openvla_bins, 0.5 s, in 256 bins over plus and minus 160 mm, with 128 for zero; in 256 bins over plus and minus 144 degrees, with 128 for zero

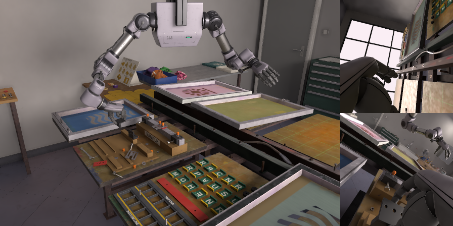R -269 40 1444, 22 84 49, 87 -40 30, 24, tips 15 19 124, 23 70 126, 5 45 63, -12 42 56, -28 39 51. L 546 -160 1461, 62 79 0, 14 -11 98, 96, tips 15 12 123, 26 -105 124, 5 -106 125, -16 -106 122, -40 -102 103. Base. Camera 668, 0 -93 -36

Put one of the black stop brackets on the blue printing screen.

128 128 128 128 128 128 23 128 128 128 128 128 128 128 128 128 128 128 128 128 128 128 128 128 128 128 128 128 255 128 128 128 128 128 128 128 128 128 128 128 128 128 128 128 126 48 120
